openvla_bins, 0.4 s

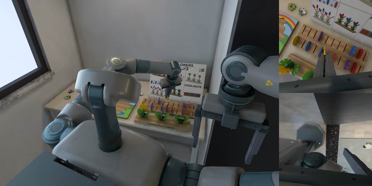R 228 160 514, 5 84 54, 89 20 -40, 128. L 189 19 1250, -4 62 79, 96 -19 19, 3. Base. Camera 845, -5 -84 -54

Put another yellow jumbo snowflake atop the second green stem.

128 128 128 128 128 128 255 119 130 99 125 79 98 1 128 128 128
